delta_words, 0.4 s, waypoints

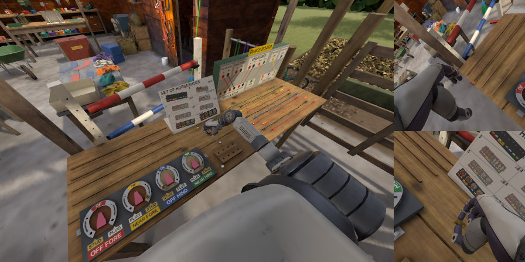R 76 650 547, -12 99 -11, -79 -2 62, 4, tips 18 33 107, 19 59 108, 7 45 64, -10 42 57, -22 41 52. L -599 376 99, 0 100 0, 23 0 -97, 67, tips 15 -6 124, 24 -87 126, 6 -88 125, -10 -41 66, -22 -39 60. Base. Camera 1573, 0 75 67, 100 0 0

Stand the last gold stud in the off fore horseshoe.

R right 12 up 27 near 124 tipaway 19 ccw 21 tipright 10 close 3t500504498i501496498m500500500r500500500l501499500 L right 0t500500500m500500500r500500500l501500499
